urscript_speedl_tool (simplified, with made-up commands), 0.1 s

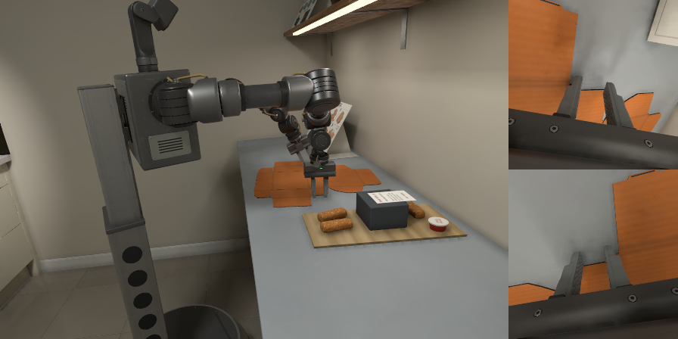R 209 478 1095, 0 100 -4, -100 0 6, 30. L 227 468 1480, 43 90 1, 90 -43 -5, 30. Base. Camera 490, -2 31 95, 100 8 0

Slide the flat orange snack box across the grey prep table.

right: speedl(in_tool([-0.008, -0.011, -0.004, 0.01, 0.01, -0.34]), a=5)
right: rq_move(186)
left: speedl(in_tool([0.001, -0.112, -0.039, 0.59, 0.16, -0.22]), a=5)
left: rq_move(184)
set_base([0.000, 0.000, 0.00])
